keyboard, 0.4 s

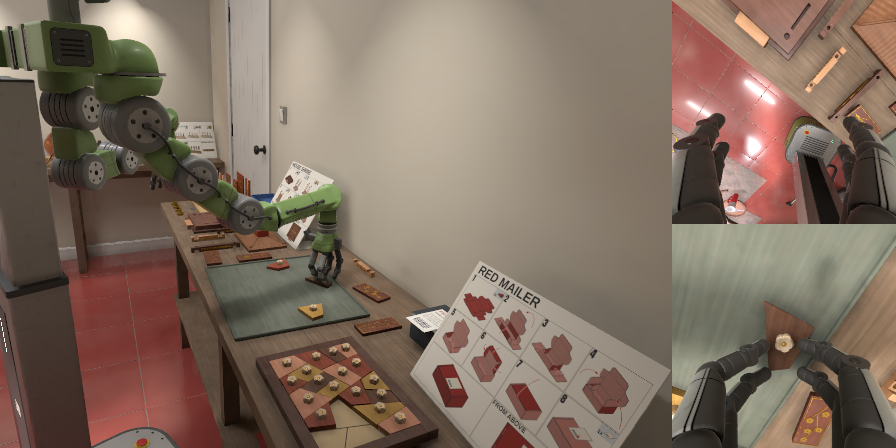R -7 604 1345, 0 100 0, 60 0 80, 30, tips 19 -23 147, 18 23 146, -18 23 146, -18 -23 146. L -603 431 1700, 0 100 0, 90 0 -43, 126, tips 18 74 147, 18 -74 147, -18 -74 147, -18 74 147. Base. Camera 640, 1 30 95, 100 -4 0

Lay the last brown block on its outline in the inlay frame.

R> f4 x16 thumb 0 7 0 index 0 -6 0 middle 0 -5 0 ring 0 5 0
